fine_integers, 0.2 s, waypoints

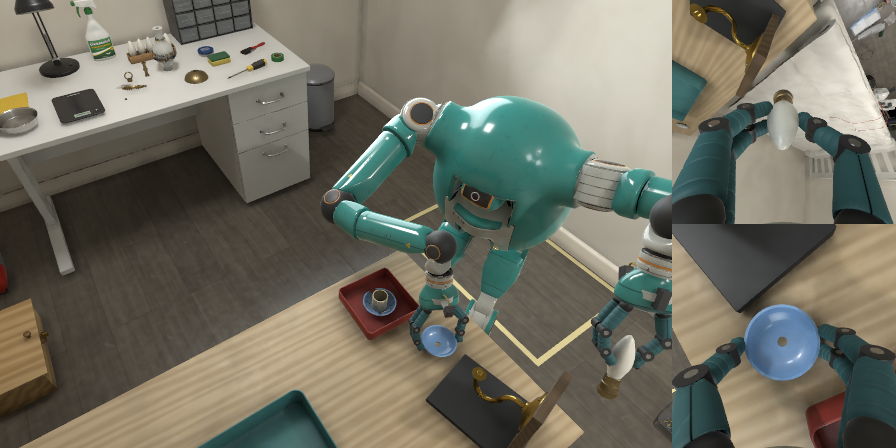R 482 78 22, 30 31 -90, 71 -71 0, 77, tips 0 -51 146, 12 45 147, -12 42 146. L 507 369 302, 48 15 -87, -40 91 -7, 25, tips 0 22 146, 12 -20 146, -12 -21 146. Base. Camera 1078 207 968, -57 -41 -71, -59 80 1
48240,7751,2203,-26850,-11117,-6041,7744,0,-5091,14565,1151,4488,14679,-1152,4236,14643,50690,36898,30170,-5609,25566,591,2512,0,2187,14550,1151,-2006,14650,-1152,-2063,14628,0,0,0

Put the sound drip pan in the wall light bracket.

48226,7809,2133,-26820,-11084,-6007,5827,0,-3895,14560,1152,3757,14679,-1151,3343,14635,50698,36904,30186,-5622,25632,594,1056,0,576,13950,1151,-731,14194,-1152,-927,14275,10,44,-3
